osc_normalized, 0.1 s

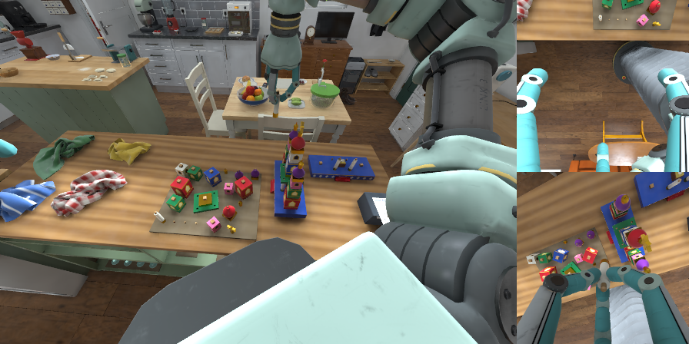R 501 -289 438, 11 -5 -99, -98 -14 -10, 9, tips 0 -11 146, 12 7 145, -11 6 146. L 371 260 532, 0 0 -100, 0 -100 0, 142, tips 0 82 147, 71 -41 147, -71 -41 147. Base. Head -26 49. Camera 96 -34 671, 58 -28 -76, -44 -90 0

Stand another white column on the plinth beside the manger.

[-0.003, -0.144, 0.029, -0.002, 0.003, -0.020, 1.00, 0.000, 0.000, 0.000, 0.000, 0.000, 0.000, 0.000, 0.000, 0.000, 0.000, -0.003, 0.000, 0.000, 0.000, 0.000, -1.00, 0.000, 0.000, 0.000, 0.000, 0.000, 0.000, 0.000, 0.000, 0.000, 0.000, 0.000, 0.000, 0.000, 0.000]
